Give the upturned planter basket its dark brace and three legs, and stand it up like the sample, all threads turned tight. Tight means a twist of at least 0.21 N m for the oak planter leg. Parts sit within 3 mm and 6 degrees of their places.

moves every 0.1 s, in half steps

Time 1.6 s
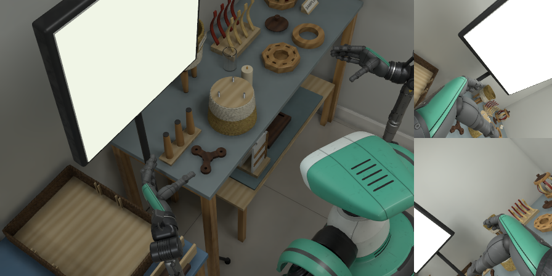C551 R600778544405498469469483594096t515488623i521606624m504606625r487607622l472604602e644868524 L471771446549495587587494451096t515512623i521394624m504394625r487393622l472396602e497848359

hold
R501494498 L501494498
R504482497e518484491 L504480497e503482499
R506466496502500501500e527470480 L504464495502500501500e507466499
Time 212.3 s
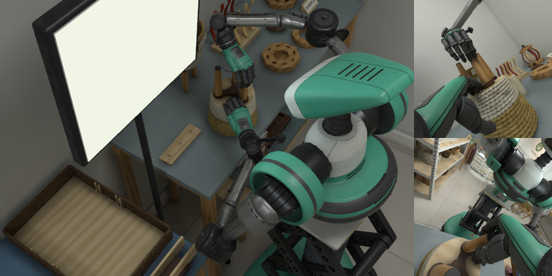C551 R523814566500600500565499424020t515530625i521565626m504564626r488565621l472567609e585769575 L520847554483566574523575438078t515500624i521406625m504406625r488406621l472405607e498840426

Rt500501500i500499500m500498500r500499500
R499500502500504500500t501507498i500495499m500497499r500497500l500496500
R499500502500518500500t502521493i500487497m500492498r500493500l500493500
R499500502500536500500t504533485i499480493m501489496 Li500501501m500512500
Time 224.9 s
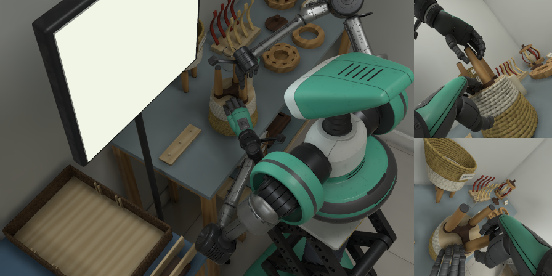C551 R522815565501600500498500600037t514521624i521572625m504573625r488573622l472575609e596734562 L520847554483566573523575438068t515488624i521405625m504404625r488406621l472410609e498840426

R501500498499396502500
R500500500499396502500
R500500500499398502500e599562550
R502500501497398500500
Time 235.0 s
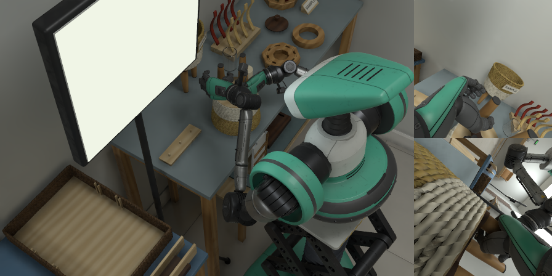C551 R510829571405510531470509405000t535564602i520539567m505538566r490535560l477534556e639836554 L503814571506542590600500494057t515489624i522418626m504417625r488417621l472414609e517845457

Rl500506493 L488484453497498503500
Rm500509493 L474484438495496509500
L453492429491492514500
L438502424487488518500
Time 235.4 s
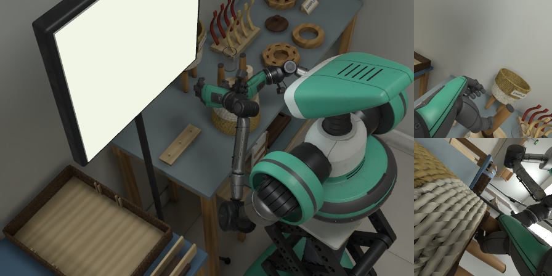C551 R510829571405510531470508405000t535564602i520539567m505538566r490535560l477535556e639836554 L497811558500546589600506497057t515489624i522418626m504417625r488417621l472414609e513846450

R500498497 L430504422486486522500
R500488497r499508495 L427506422485486524500
R500472497e503494505 L427508425485486521500
R500454497 L430506425485486521500
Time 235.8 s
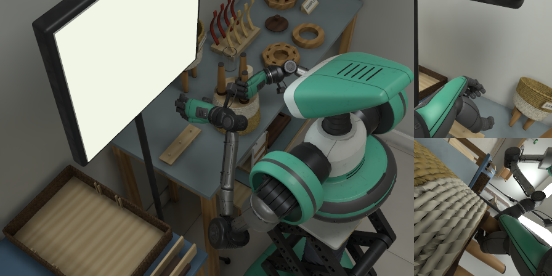C551 R510828570405510531470508405000t535564602i520539567m505538566r490535560l478535556e639835554 L482813543485553584598520505057t515489624i522418626m504417625r488417621l472414609e506846435

R501448498 L438504431488488521500
R501452498 L452504446491490516500
R500468500 L470504467494492510500
L488502487
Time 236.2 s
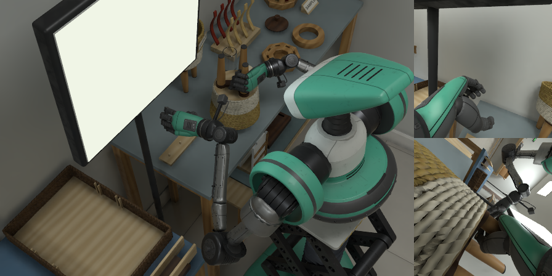C551 R510818570405508531469506405000t535564602i520539567m505538566r490535561l478535556e639833558 L469814529471557577594534510057t515489624i522418626m504417625r488417621l472414609e502843423

R502496501i500507489
hold
hold
R501494498500502497500m501509493 L501498498
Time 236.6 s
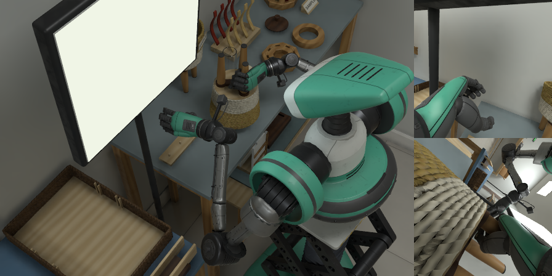C551 R510817571405508531469506405000t535564602i520539567m505538566r490535561l478535556e639833558 L468814529470557576593535511057t515489624i522418626m504417625r488417621l472414609e502843423

R503486503488504495500
R505478507475506492500
R505470512465510489500m500509493
R506466515456512487500i501507489 L501500498
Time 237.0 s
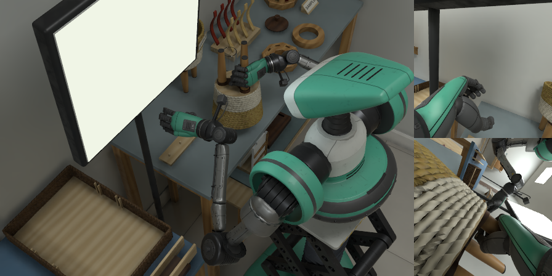C551 R510815572407516533466495406000t535564602i520539567m506538566r490535561l478535556e639830560 L468814529470557576593535511057t515489624i522418626m504417625r488417621l472414609e502843423

R508468515451512487500
R510474516449512486500
R510480516448512487500e510474519
R510484516448514490500m499509493
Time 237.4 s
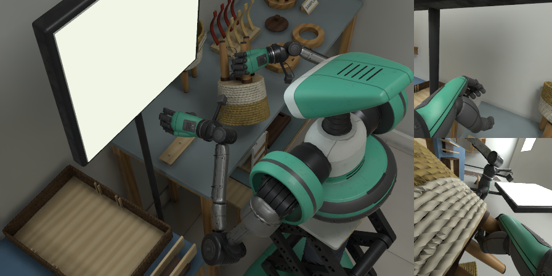C551 R512810575412536531456465417000t535564602i520539567m506538566r490535561l478535556e640826564 L468814528470557576593535511057t515489624i522418626m504417625r488417621l472414609e502843423

R511490518448514490500l500506494
R511496518448512493500
R511502518447512494500
R511508515447512494500
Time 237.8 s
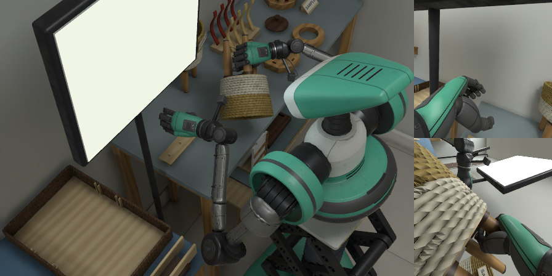C551 R514809579417551522447439441000t535564602i520539567m505538566r490535561l477535556e643824564 L468814528470557576593535511057t515489624i522418626m504417625r488417621l472414609e502843423

R511512515447514494500
R511516515447514497500
R511518512446512499500
R509518511445512500500
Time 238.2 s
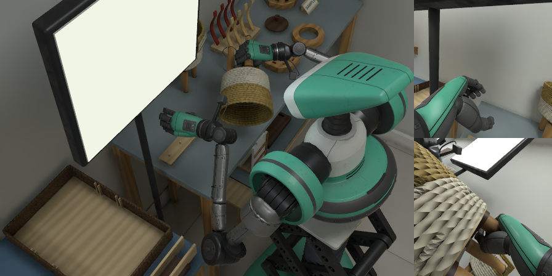C551 R517814582419559506441422478000t535564602i520539567m505538566r490535561l477535556e646825562 L468814528470557576593535511057t515489624i522418626m504417625r488417621l472414609e502843423

R509518511446512502500
R508520509446512502500m500509493e516500490
R506522508445512503500e513500490
R505524507445512506500e512504486
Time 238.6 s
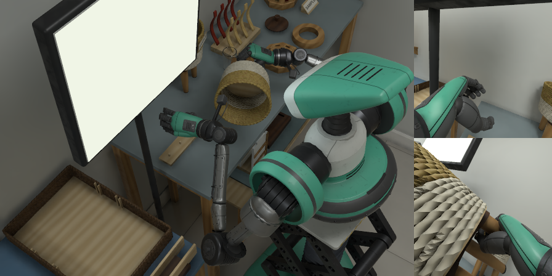C551 R518818584417555490444419516000t535564602i520539567m505538566r490535561l477535556e649827558 L468814528470557576593535511057t515489624i522418626m504417625r488417621l472414609e502843423

R502522504447512507500e509510484
R502522501447512507500m501509493r499508494e507512485
R500522500445512509500e506514484
R497522500447512510500e503516481
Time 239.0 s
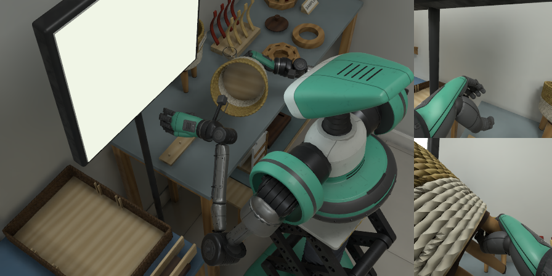C551 R518824584412543478452429551000t535564602i520539567m506538566r490535560l477535556e649831554 L468814528470557576593535511057t515489624i522418626m504417625r488417621l472414609e502843423

R496524499448512511500e495522475
R494528495447512513500e492530467
R492536494447512516500e483540455
R490542494449512517500e474546441
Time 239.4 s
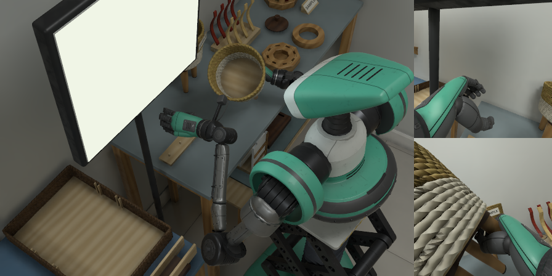C551 R516830583406522473465449579000t535564602i520539567m506538566r490535560l477535556e646839544 L468814528470557576593535511057t515489624i522418626m504417625r488417621l472414609e502843423

R485550493449510517500m500509493e461552425
R484556491450510518500
R482562490450512518500
R482562490455510517500r499508495
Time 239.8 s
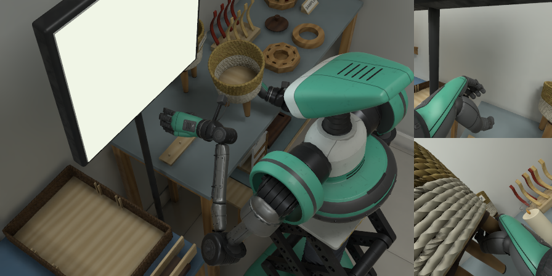C551 R513842582403499476477478595000t535564602i520539567m506538566r490535560l477535556e635851524 L468814528470557576593535511057t515489624i522418626m504417625r488417621l472414609e502843423

R487552494471506512500
R491540498488504505500i501507490
R496520499
R500504500
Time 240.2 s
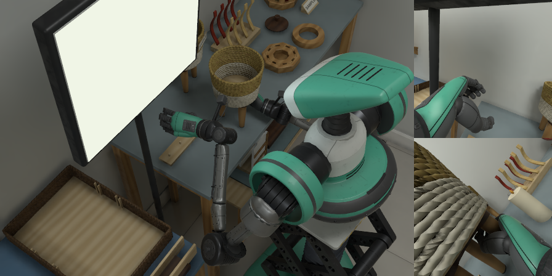C551 R511851581402489481482490598000t535564602i520539567m506538566r490535561l477535556e626854513 L468814528470557576593535511057t515489624i522418626m504417625r488417621l472414609e502843423

Rm500509492
hold
hold
R498502499497500497500
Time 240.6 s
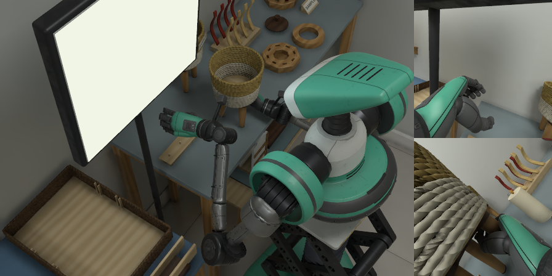C551 R511851581402490480482490598000t535564602i520539567m506538566r490535561l477535556e626854513 L468814528470557576593535511057t515489624i522418626m504417625r488417621l472414609e502843423

R498508499494500498500
R498510499
R501510498m499509493
hold
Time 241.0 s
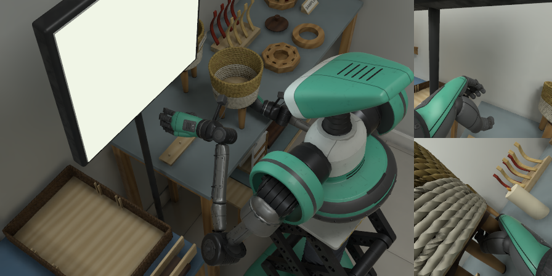C551 R510853581402490481481491598000t535564602i520539567m505538566r490535561l477535556e625854513 L468814528470557576593535511057t515489624i522418626m504417625r488417621l472414609e502843423

Rr500508494
R500502500
R500502500498500499500
Rm500509493
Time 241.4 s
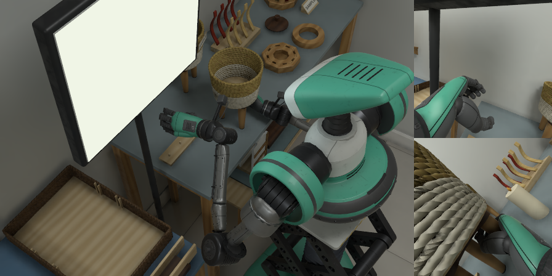C551 R510853581402490481481492598000t535564602i520539567m505538566r491535560l477535556e626854513 L469814528470557576593535511057t515489624i522418626m504417625r488417621l472414609e502843423

Ri500501499m501501499r499502499l501501499
Rt499495506i500497511m500500503
Rt497477518i500505538m500501520r500498508l501500502
Rt488447523i502535556m499529550r499512542l501501522
Rt483439514i500566546m499561553r497548559l497523546
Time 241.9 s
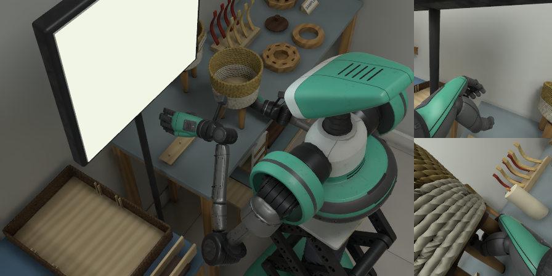C551 R511853581402490481481492598000t533538621i521542605m505540591r490532575l478532564e626854514 L469814528470557576593535511057t515489624i522418626m504417625r488417621l472414609e502843423

Rt483450503i498557521m499558535r498571547l493560543
Rt490471497i502534500m499542509r498560518l493568520
Rt495488497i501513497m500518499r499530500l498543500
Ri501506498m500509499r500510498l500518493
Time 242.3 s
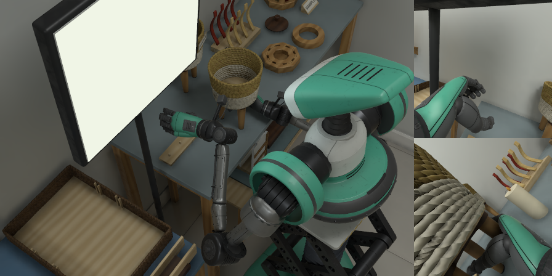C551 R510853581402491480481492598096t516489623i521604625m504603626r487603623l471598605e626854514 L469814528470557576593535511057t515489624i522418626m504417625r488417621l472414609e502843423

Rt499503501i500496501m500497500r500500499l501492503
Rt500508501i500492500m500489500r500492499l500494503
Rt500514501i500491500m500488500r500489500l501494503
Rt500513500i500493499m500488500r500489500l501494502
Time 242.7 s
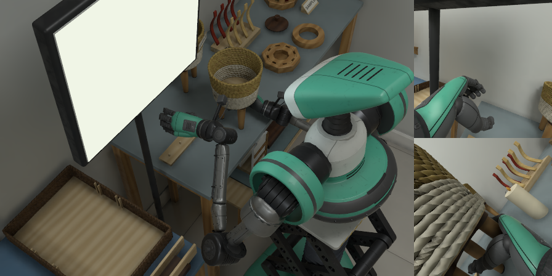C551 R510853581402491480481492598083t515497625i521594626m504595625r488598622l472594607e626854514 L469814528470557576593535511057t515489624i522418626m504417625r488417621l472414609e502843423

Rt500511500i500492499m500495500r500488500
Rt500505500i500497500m500495500r500495500l500496501
Rt500504500i500496500m500496500r500495500
Rt500505500i500499500m500498500
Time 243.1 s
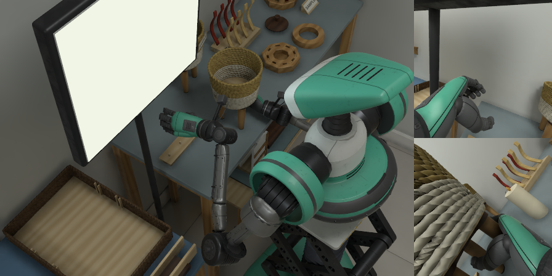C551 R510853581402490480481492598067t515507624i521588626m504589625r488588622l473588609e626854514 L469814528470557576593535511057t515489624i522418626m504417625r488417621l472414609e502843423

Rt500516499i500492500m500497500
Rt500502500i500499500m500499500
R503500500t500496500
R512500502
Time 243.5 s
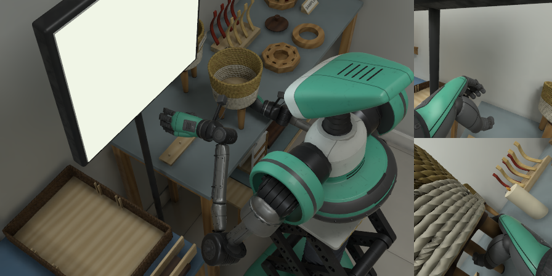C551 R511853581402490480481492598057t515513624i521585626m504586625r488586622l472588609e626854514 L469814528470557576593535511057t515489624i522418626m504417625r488417621l472414609e502843423

R526498506
R543498508t500498500
R556496511
R565494513
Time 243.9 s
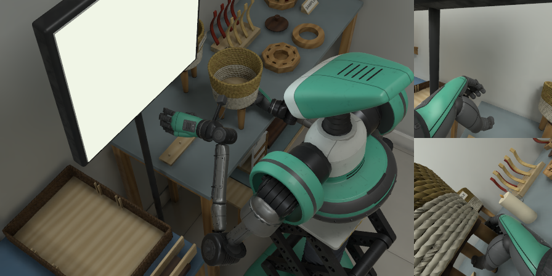C551 R517853583402491481481492598062t515509624i521586626m504586625r488586622l472588609e632853513 L468814528470557576593535511057t515489624i522418626m504417625r488417621l472414609e502843423

R568492513e554486501
R569490514
R572486517500500500500
R573476522502500494500
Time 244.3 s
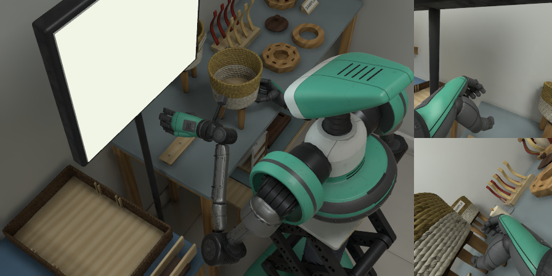C551 R533851586402491481481492598062t515508624i521586626m504586625r488586622l472588609e644850513 L469814528470557576593535511057t515489624i522418626m504417625r488417621l472414609e502843423

R566466530506500487500
R546458536509498477500
R526456540512498471500
R513456543513498466500
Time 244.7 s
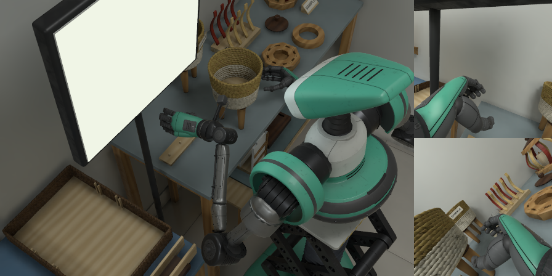C551 R545843594402508480479489597062t515508624i521586626m504586625r488586622l472588609e662837527 L469814528470557576593535511057t515489624i522418626m504417625r488417621l472414609e502843423

R508456543514500465500
R505456541514500465500
R504460535513498469500
R498472521510498479500
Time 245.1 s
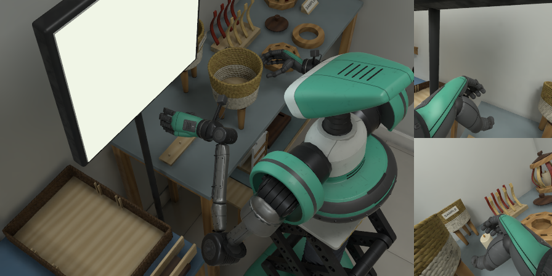C551 R547834603408534482475485596062t515508624i521586626m504586625r488586622l472588609e672805553 L469814528470557576593535511057t515489624i522418626m504417625r488417621l472414609e502843423

hold
R499496502
hold
hold
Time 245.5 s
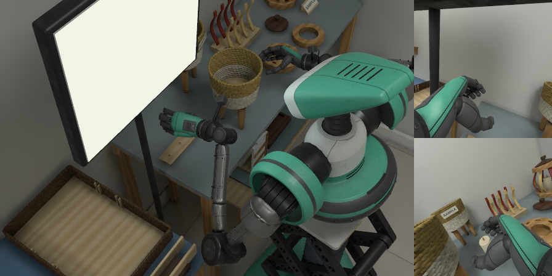C551 R547833604409537482475484595062t515508624i521586626m504586625r488586622l472588609e671800556 L468814528470557576593535511057t515489624i522418626m504417625r488417621l472414609e502843423

hold
hold
hold
hold
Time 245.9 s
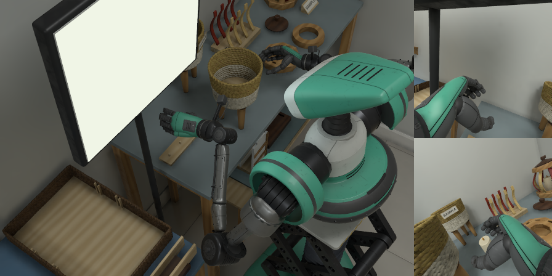C551 R547833604409537482475484595062t515508624i521586626m504586625r488586622l472588609e671800556 L468814528470557576593535511057t515489624i522418626m504417625r488417621l472414609e502843423

hold
hold
hold
hold
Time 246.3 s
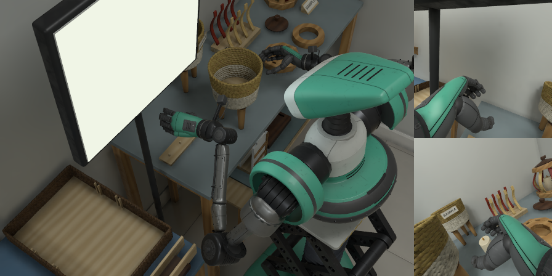C551 R547833604409537482475484595062t515508624i521586626m504586625r488586622l472588609e671800556 L469814528470557576593535511057t515489624i522418626m504417625r488417621l472414609e502843423

done
